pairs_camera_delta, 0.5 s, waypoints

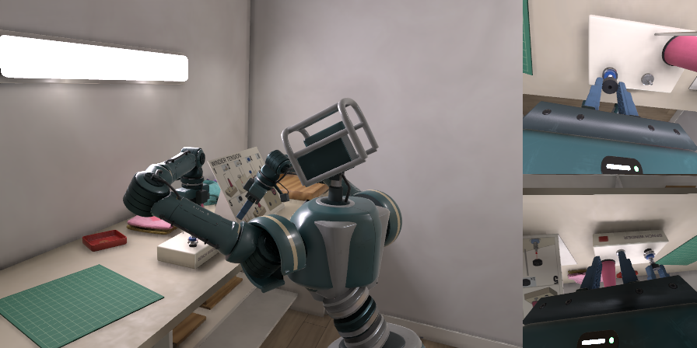R -62 129 1364, -54 79 28, -18 21 -96, 31. L -209 156 1283, -2 98 22, 49 -18 85, 26. Base. Camera 553, 3 -98 -21

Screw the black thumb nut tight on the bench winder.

R: position x=-1 y=+0 z=+0 | L: position x=-1 y=+0 z=+0 rotation rx=+0.2 ry=-8.7 rz=-1.9 grip=+15 | base forward=+0 left=+0 turn_left=+0.0
